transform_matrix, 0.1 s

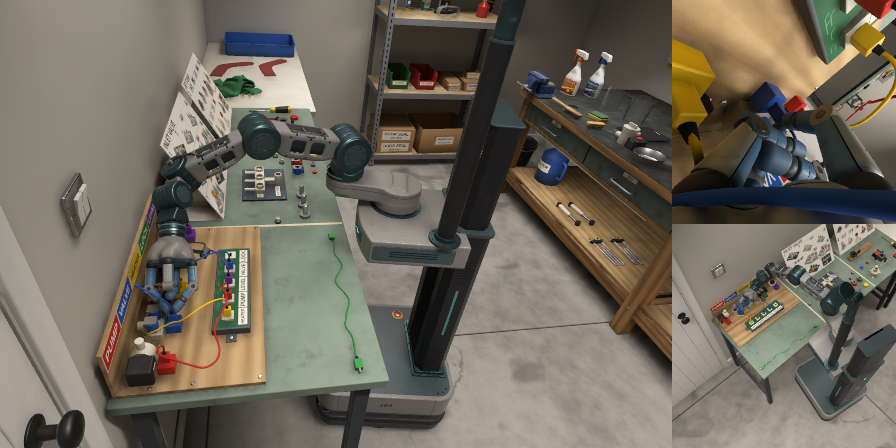R 613 426 74, -14 77 -62, -12 61 78, 0, tips 0 21 128, 10 0 156, 0 -19 96, -9 0 155. Base. Camera 292 1101 834, -4 -80 -59, -100 -1 8
matrix: -0.984 -0.117 -0.137 0.613 -0.180 0.608 0.773 0.426 -0.008 0.785 -0.619 0.074; gripper: 0.000; thumb: 0.000 0.021 0.128; index: 0.010 0.000 0.156; middle: 0.000 -0.019 0.096; ring: -0.009 0.000 0.155
base: 0.000 0.000 0.000

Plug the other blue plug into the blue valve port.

matrix: -0.985 -0.107 -0.137 0.612 -0.174 0.609 0.774 0.428 0.000 0.786 -0.618 0.062; thumb: 0.000 0.028 0.122; index: -0.008 0.000 0.145; middle: 0.000 -0.023 0.099; ring: 0.009 0.000 0.145
